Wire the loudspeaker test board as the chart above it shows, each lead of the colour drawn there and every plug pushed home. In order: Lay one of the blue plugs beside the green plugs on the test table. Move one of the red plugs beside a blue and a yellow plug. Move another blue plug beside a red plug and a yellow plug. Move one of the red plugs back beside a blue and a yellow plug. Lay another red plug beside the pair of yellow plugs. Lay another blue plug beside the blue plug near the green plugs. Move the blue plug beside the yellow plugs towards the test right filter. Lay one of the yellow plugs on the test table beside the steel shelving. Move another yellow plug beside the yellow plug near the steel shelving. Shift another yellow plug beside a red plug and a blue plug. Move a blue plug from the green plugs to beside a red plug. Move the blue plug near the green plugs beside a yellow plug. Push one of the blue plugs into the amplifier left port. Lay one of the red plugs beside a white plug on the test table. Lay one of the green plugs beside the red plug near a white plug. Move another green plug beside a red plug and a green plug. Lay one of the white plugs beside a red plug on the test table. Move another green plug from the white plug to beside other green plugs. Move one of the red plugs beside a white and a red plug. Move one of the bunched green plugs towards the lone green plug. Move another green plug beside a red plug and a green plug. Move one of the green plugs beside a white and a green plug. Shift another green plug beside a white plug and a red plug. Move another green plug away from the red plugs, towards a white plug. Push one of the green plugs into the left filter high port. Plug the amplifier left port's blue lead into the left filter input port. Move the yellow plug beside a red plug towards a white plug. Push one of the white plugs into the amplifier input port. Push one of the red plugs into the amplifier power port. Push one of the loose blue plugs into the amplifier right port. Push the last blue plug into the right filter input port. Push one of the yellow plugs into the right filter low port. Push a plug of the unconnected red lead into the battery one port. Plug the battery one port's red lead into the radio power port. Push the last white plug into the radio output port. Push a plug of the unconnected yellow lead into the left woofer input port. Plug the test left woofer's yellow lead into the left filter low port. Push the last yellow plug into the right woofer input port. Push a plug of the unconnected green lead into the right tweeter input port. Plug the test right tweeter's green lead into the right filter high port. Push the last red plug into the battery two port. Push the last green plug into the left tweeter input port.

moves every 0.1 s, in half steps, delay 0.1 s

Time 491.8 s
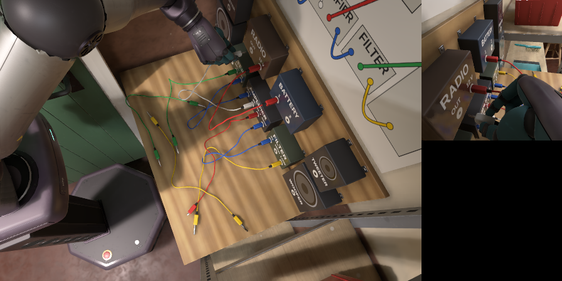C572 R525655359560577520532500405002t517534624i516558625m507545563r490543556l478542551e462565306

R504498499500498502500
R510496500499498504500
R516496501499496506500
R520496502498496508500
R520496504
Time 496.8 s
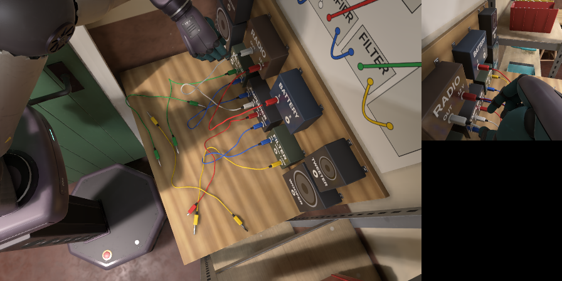C572 R516645356557580520532500405012t515528624i515566626m506544574r490540566l479539559e457556301

R369504432500532498500
R382514427500536498500
R413528419500538498500
R447544409500538500500
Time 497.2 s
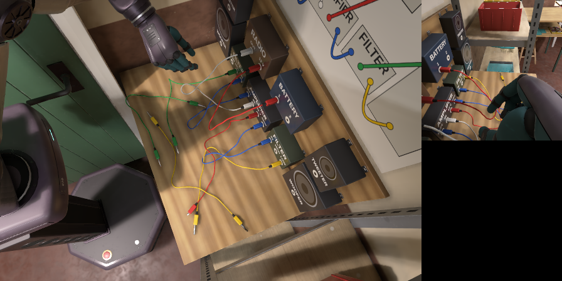C572 R496644346561579511517501401012t515528624i515566626m506544574r490540566l479539560e450550299

R487560397498538500500
R515572389498538500500
R532580384500538500500
R541582380500536500500
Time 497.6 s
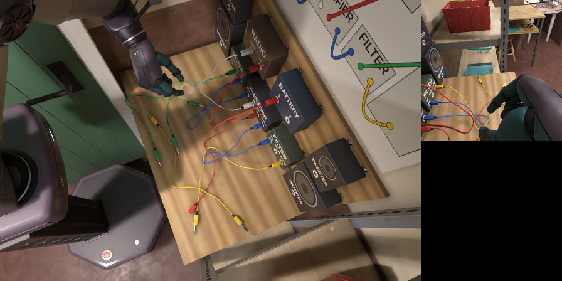C572 R491652331562578498497500400012t515528624i515566626m506544574r490540566l479539560e452551299

R545584381500536498500
R545584381500536498500
R545584381500536498500
R547584379500536500500
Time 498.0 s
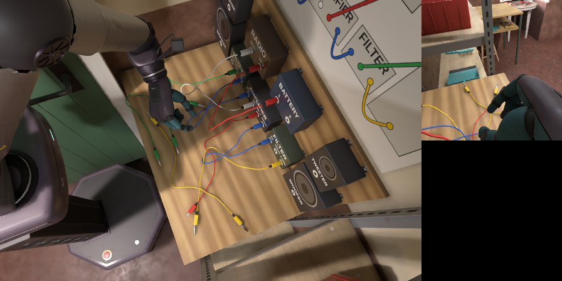C572 R498666312561578486478500403012t515528624i515566626m506544574r490540566l479539560e460557296

R549584381500536500500
R551586384498536500500
R554588389498536498500
R560592396498536498500
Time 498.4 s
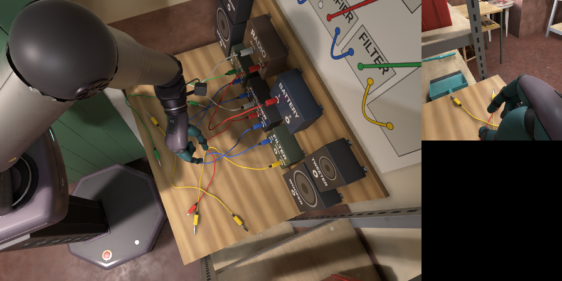C572 R505679294557578474459500409012t515528624i515566626m506544574r490540566l479539560e469565292

R567594402500536498500
R572596411500536498500
R570592420500534498500
R563582431498530500500
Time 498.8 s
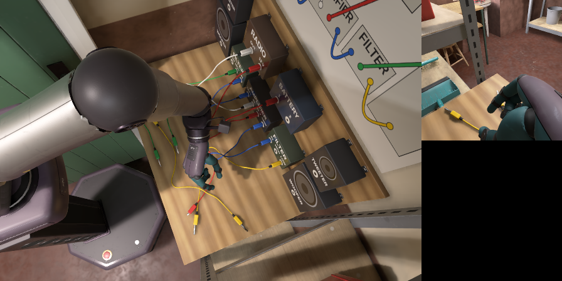C572 R516694278552577463442500419012t515528624i515566626m506544574r490540566l479539560e479579288

R550564447498522500500
R536546463500516500500
R519526477
hold
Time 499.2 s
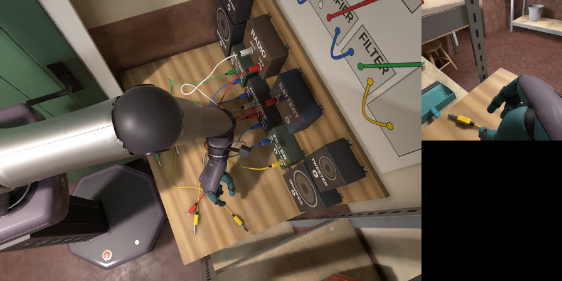C572 R524704269546577456431499427012t515528624i515566626m506544574r490540566l479539560e485592284

hold
hold
hold
hold
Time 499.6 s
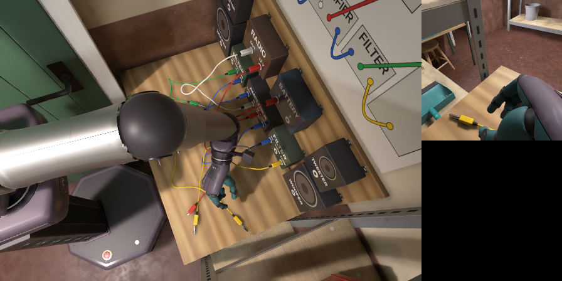C572 R525707267545577455429500429012t515528624i515566626m506544574r490540566l479539560e486594283

hold
hold
R500500498
R504506493
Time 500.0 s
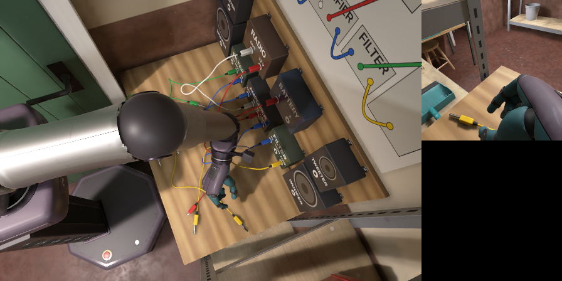C572 R526707267545577455429500429012t515528624i515566626m506544574r490540566l479539560e486594283

R508512483500502500500
R517526469500504500500
R523536456500508498500
R529546449500508498500
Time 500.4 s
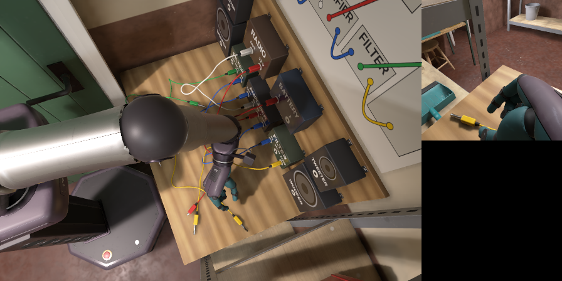C572 R527708265545577454429500430012t515528624i515566626m506544574r490540566l479539560e486596283

R529550449500508500500
R525548456500506500500
R519546465
R511540478
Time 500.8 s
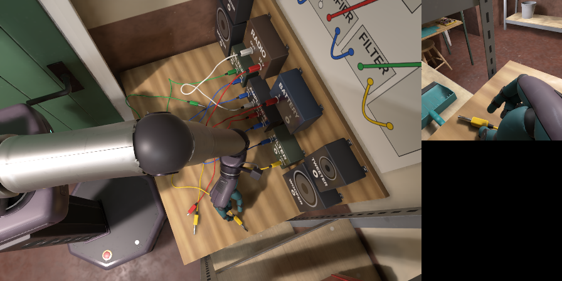C572 R531716258543577452426500433012t515528624i515566626m506544574r490540566l479539560e488604279

R505534487
R501524494
R500516498
hold
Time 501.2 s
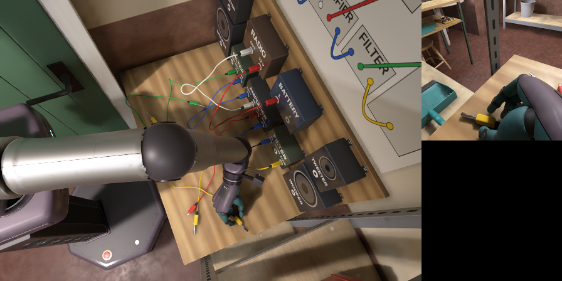C572 R533722255543577452425500434012t515528624i515566626m506544574r490540566l479539560e489610278

R498504500
hold
Rt499504500i500494500
hold
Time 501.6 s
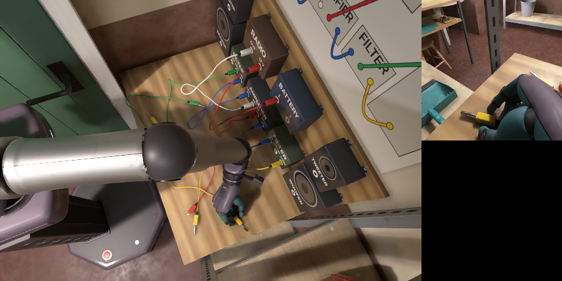C572 R533723255543576452425500433012t516528624i516566626m506544574r490540566l479539560e489611278

Rt499505500i500493500
Rt499505500i500493500
Ri500493500
Rt499505500i501492499
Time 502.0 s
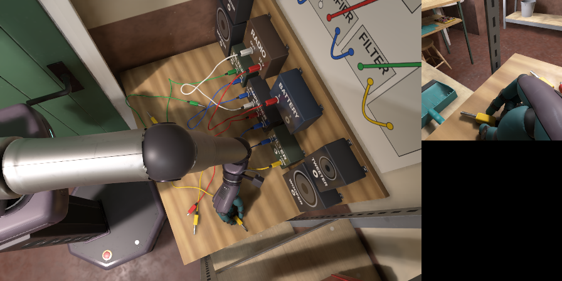C572 R533723255543576452425500433005t516533625i516561626m506544574r490540566l479539560e489611278

Rt500504499i501492498
Rt500512496i502486495m500500498r500500498l500501498
Rt501519493i504478491m500500497r500500497l501500497
Rt501522491i504477489m500500497l501501497
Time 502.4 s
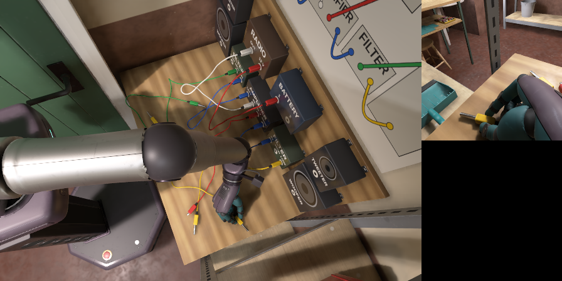C572 R533722255543576452425500433002t516534625i516557627m506544574r490540566l478539559e489611278

R498500500t501523491i504476490m500500497r500500497l501501497
R498494500i504477490m500500497r500500497
R496478499m500500497r500500497l500500498
R493460503t501519493i502479491m500500497r500500497l500500498
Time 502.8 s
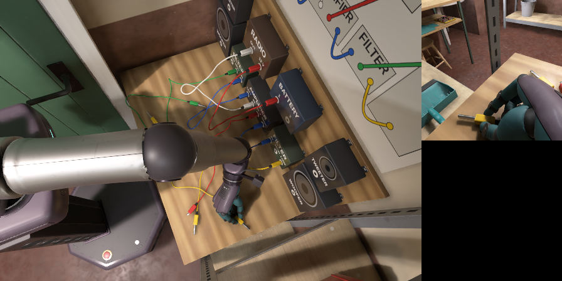C572 R533723255543576452425500433000t516535624i518557626m506544569r490540562l479540555e489611278

R493446505t502512496i502486495m500500497l500500498
R493446507t503510497i502488496m500500497r500501497l500501498
R493458507t503511497m500500497l500501498
Rm500500497
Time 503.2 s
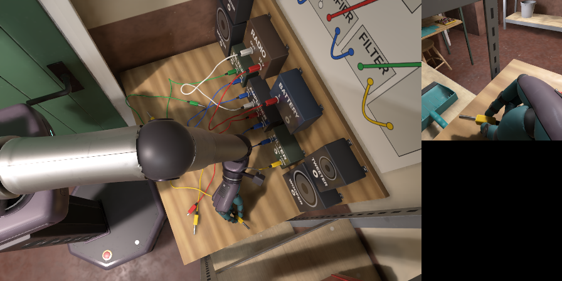C572 R533716256543577452426500433001t515534624i516557626m506544566r490540559l479540553e489605278

Rm500501498r499501499l500501499
hold
hold
Rr500501499
hold
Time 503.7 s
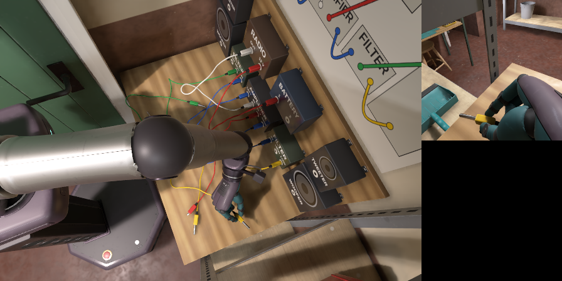C572 R532713256543577452425500433002t516534625i516557626m506545563r490542556l478542551e488602278

R498498500
R496498499
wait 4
R498486500
R498470500
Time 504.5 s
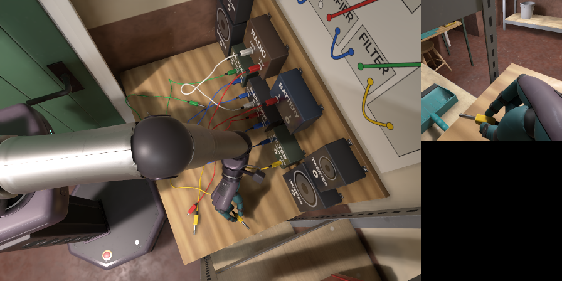C572 R532713256543577452425500433002t516534625i516557626m506545563r490542556l478542551e488602278

R498442500
R498418502
R491400506500498502500
R480392516502492502500
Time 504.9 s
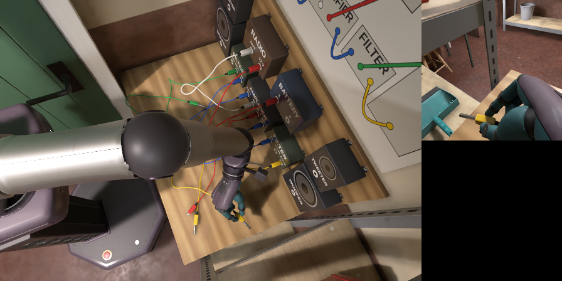C572 R532704256543577452425500433002t516534625i516557626m506545563r490542556l478542551e487596277

R461402533503484507500
R441420549502474509500
R418444569504466511500
R403462582505460513500t502515495i502486495r500501499
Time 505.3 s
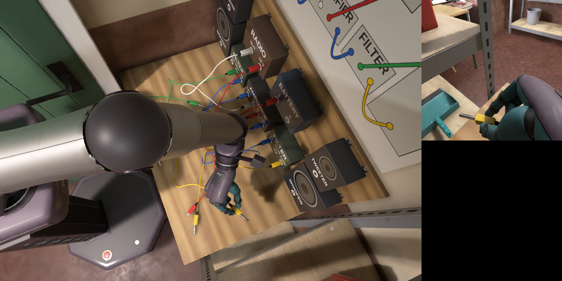C572 R526690262545579457432499427002t516534625i516557626m506545563r490542556l478542551e482581276

R396472589507456514500t502517494i502484494
R395478595510454512500t502519493i503482493
R400482600512454511500t503520493i504480492
R408486608516454510500t503522492i504478491
